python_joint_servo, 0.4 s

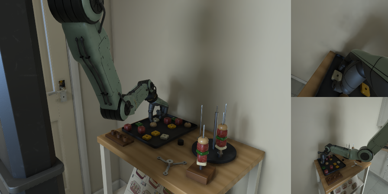R joints -28 22 72 -14 -58 39, 675 291 23, 1 16 -99, 100 -7 0, 28, tips 19 23 149, 20 88 150, 8 52 89, -13 48 79. Torso joints 791. Base. Camera -253 -614 584, 65 69 -32, 73 -69 -1
arm.servo_j([-0.481, 0.382, 1.252, -0.249, -1.017, 0.672])
arm.gripper.move(0.028)
arm.move_thumb(0.019, 0.023, 0.149)
arm.move_index(0.020, 0.088, 0.150)
arm.move_middle(0.008, 0.052, 0.089)
arm.move_ring(-0.013, 0.048, 0.079)
torso.move(0.791)
base.move(0.000, 0.000, 0.000)

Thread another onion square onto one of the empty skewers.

arm.servo_j([-0.482, 0.381, 1.248, -0.251, -1.012, 0.675])
arm.gripper.move(0.018)
arm.move_thumb(0.020, 0.028, 0.149)
arm.move_index(0.020, 0.080, 0.150)
arm.move_middle(0.007, 0.053, 0.088)
arm.move_ring(-0.013, 0.049, 0.079)
